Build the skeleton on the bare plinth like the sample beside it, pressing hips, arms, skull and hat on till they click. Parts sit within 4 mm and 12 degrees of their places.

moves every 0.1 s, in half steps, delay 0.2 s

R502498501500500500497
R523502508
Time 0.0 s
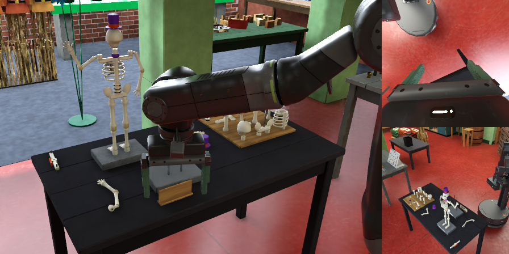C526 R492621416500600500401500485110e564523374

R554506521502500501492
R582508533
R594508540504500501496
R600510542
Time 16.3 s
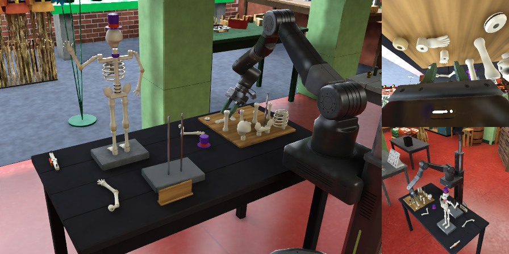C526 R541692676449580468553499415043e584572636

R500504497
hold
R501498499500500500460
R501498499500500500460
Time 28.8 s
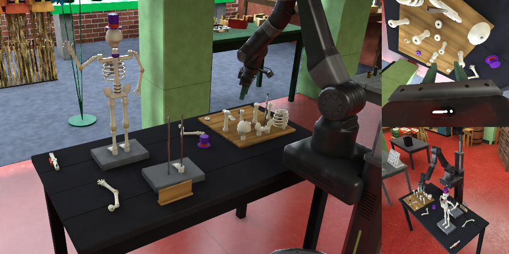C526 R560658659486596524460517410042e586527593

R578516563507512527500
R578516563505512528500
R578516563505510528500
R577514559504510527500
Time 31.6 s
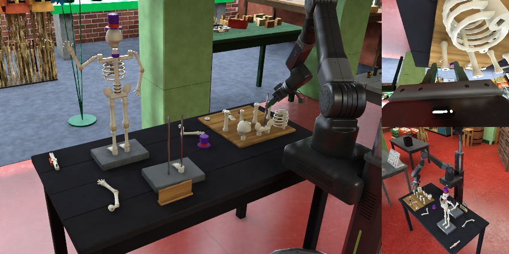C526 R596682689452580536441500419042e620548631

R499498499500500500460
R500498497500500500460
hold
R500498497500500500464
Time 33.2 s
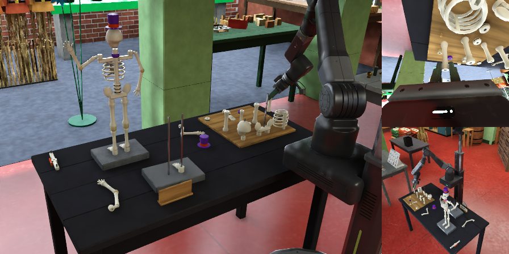C526 R594669687452581534443501418018e617539621

R446430427499474487500
R449430427500474489500
R449430427499474490500
R449430427497472491500
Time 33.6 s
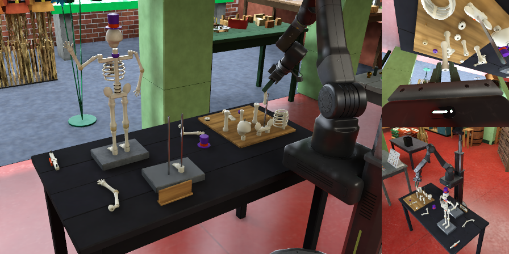C526 R583655673454585526459505409018e611527605

R447432429497472491500
R447432429497472491500
R447432426499472493500
R444436423499472496500
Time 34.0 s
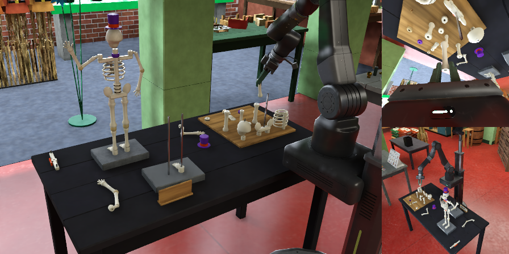C526 R572640658456588516478507403018e608518587

R440442421496474499500
R436450420494474500500
R433458420496472504500
R429466419494472508500
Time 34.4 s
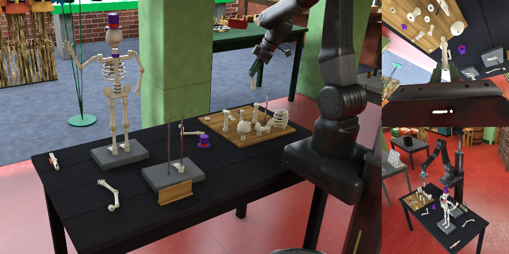C526 R562628643458590507496506400018e609512571

R426474416493474510500
R423482416493476513500
R422490414493478515500
R422496414494480517500
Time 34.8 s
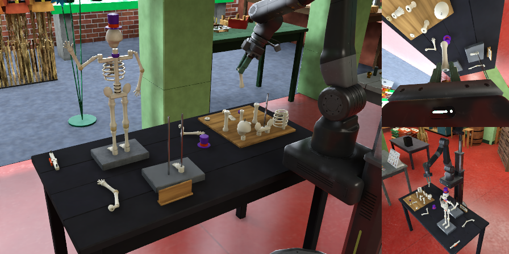C526 R545619624454589494518502402018e610511563

R420500416494480517500
R423500416493480515500
R425498414494480514500
R428496414497480511500
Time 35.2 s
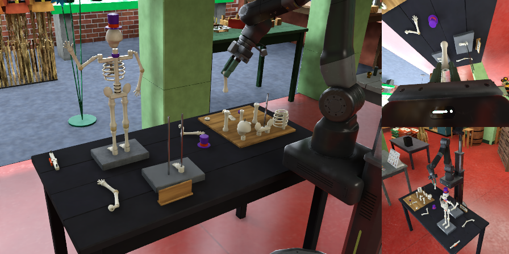C526 R528618605447583483533501406018e608511560

R430494411497480508500
R432490410497480506500
R435488410500480503500
R439486409500478500500
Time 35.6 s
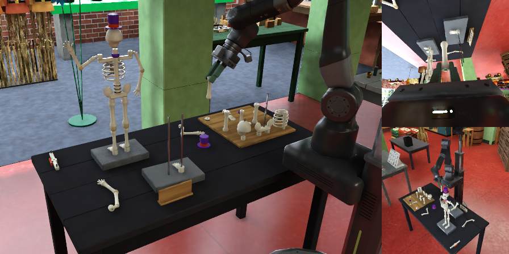C526 R513617587445579472547501411018e603511559

R442484409500478497500
R445482412500478497500
R450484417500480497500
R463498436500484497500
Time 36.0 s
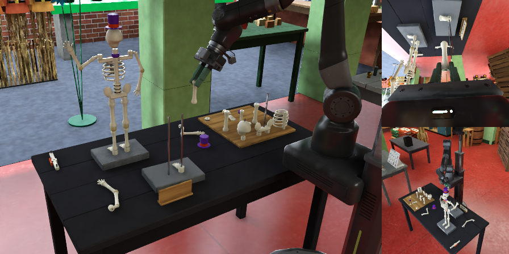C526 R501615570449579465558501419018e597513555

R476510459499490499500
R489510480
hold
hold
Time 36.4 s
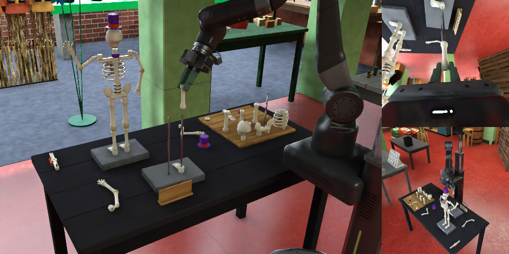C526 R490614553457580458569500428018e590515553

hold
R503500500
hold
R504500501
R507500504
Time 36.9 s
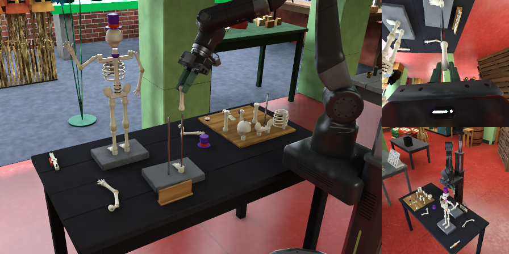C526 R490614552457580458569500428018e589515552

hold
hold
hold
R503510500503498500500
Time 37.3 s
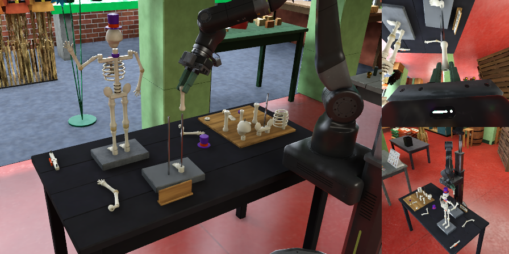C526 R490615553457580458569500428018e589515553

R503520500
R501524499
R503524500
R503538500
R503556500
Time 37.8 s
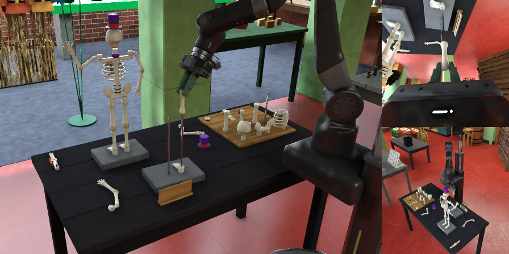C526 R490618553457580459570500428018e587515553

R501574501
R503586503
R501590501
R503590500
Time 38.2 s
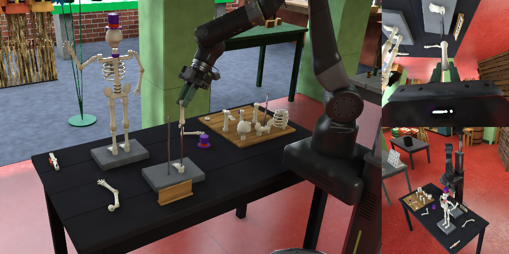C526 R490630553457580459570500428018e580518554

R503590500
R503590500
R504590501
R503586503
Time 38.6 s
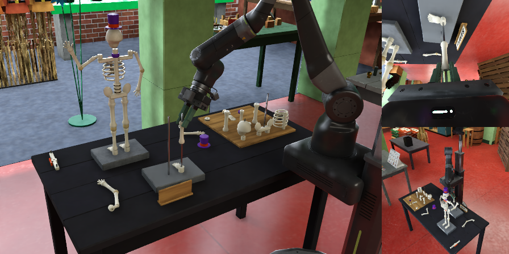C526 R490650553457580459570501428018e567526557

R503574503
R503556500
R503530500
hold
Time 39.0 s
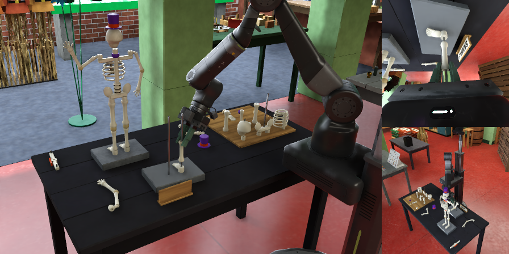C526 R490668553457580459570500428018e554536561

R503498500
hold
R503498500500500500516
hold
hold
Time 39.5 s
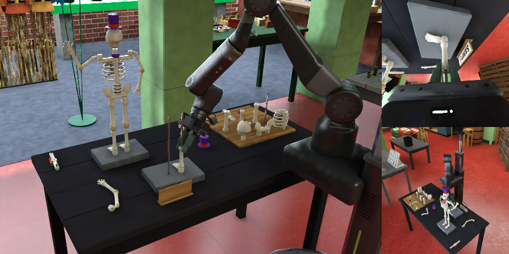C526 R490672553457580459570501428018e551539562

hold
hold
hold
hold
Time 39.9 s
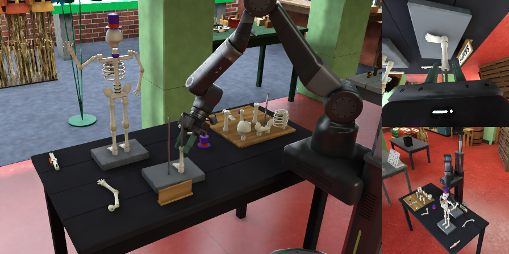C526 R490672553457580459570500428034e551539562

hold
R503496500
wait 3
R515472513
R531446531500500503500
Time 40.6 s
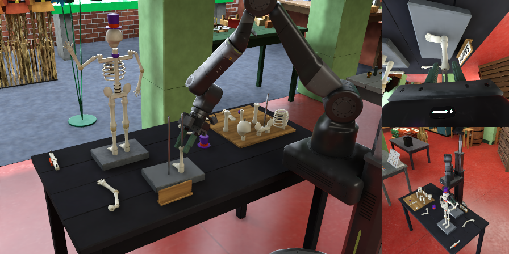C526 R490672553457580459570500428034e551539562

R546446556500498506500
R551464576501494507500
R554480590504492510500
R554488595504492510500
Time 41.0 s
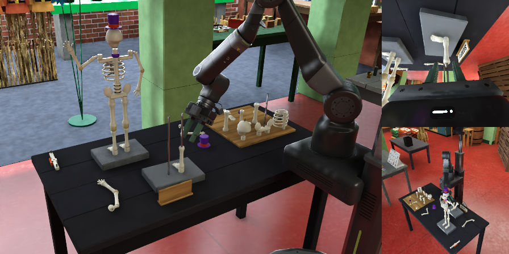C526 R497663562455579458571502429034e559533565

R555494597501494507500
R557498598500494503500
R555502600
R555504600499496499503
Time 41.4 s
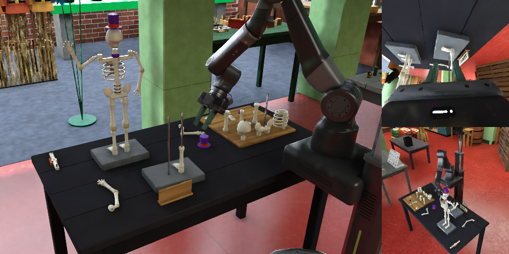C526 R507661579453577458574508433034e567531578

R554504598497496497500
R554506598497498494500
R554508598496498493500
R554508598496498493500
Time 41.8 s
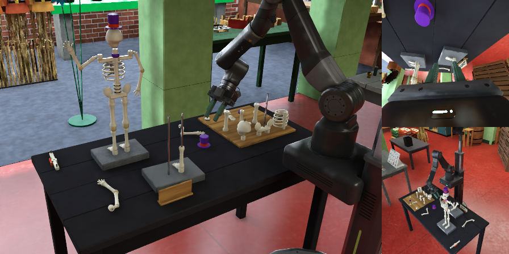C526 R520662604455577455576506435034e572534592

R553510600496498493500
R554510598497498491503
R554510598499498493500
R554508598497498494500
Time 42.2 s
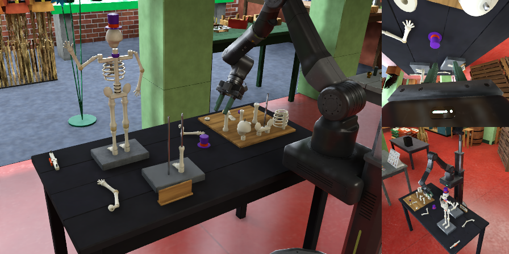C526 R530664623459578452577500436037e577539605

R554508598496498493500
R553508600496498493500
R551508598496498493500
R554510598497498494504
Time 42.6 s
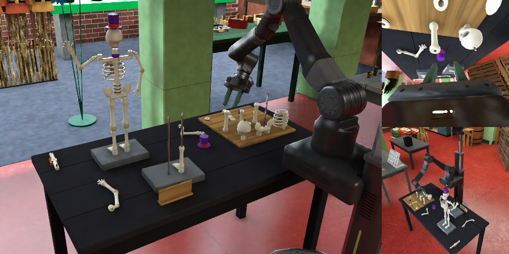C526 R543666647465578449578494438040e582547618

R554510598499498493500
R555510597497498494500
R555514594499498496500
R558520591
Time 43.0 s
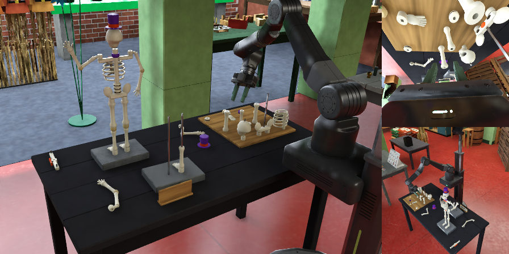C526 R554668669470579446579488439043e587559630

R561524588504498501500
R565528584504498504500
R567534577508498509500
R566538567510498510500
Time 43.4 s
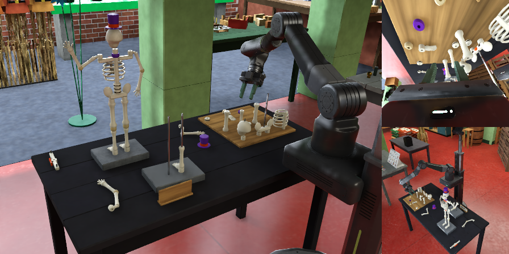C526 R567673689471579446579488440044e593574641

R555534550510498510500
R541526533510498510500
R521514516
hold
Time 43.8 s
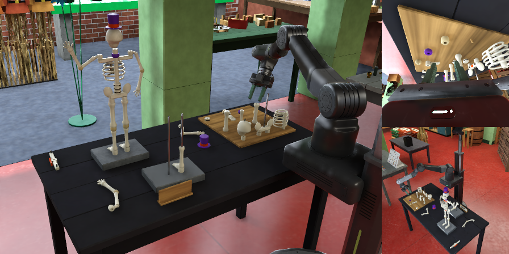C526 R580681702466580450581498441044e602588649

hold
hold
hold
hold
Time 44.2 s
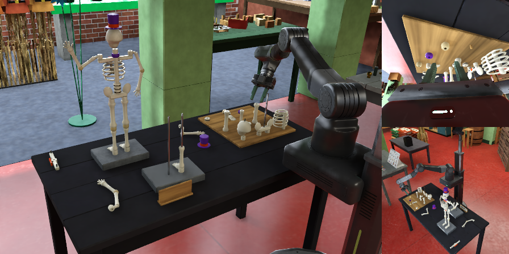C526 R582682704465580451581500441044e604590650

R499498496
R496496496
hold
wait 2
R500522494
